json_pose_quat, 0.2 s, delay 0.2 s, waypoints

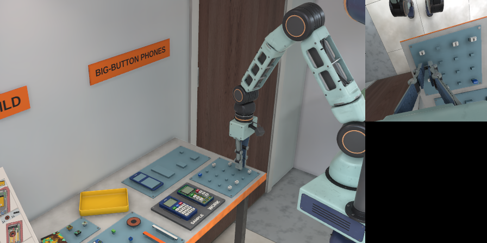R 432 34 35, 0 0 -100, -17 99 0, 12. Base. Camera -467 1121 898, 67 -59 -44, -66 -75 0
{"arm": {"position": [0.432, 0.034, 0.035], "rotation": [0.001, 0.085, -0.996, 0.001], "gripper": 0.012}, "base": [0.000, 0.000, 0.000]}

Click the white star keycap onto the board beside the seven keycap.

{"arm": {"position": [0.424, 0.065, 0.062], "rotation": [0.003, 0.083, -0.997, 0.002], "gripper": 0.000}}
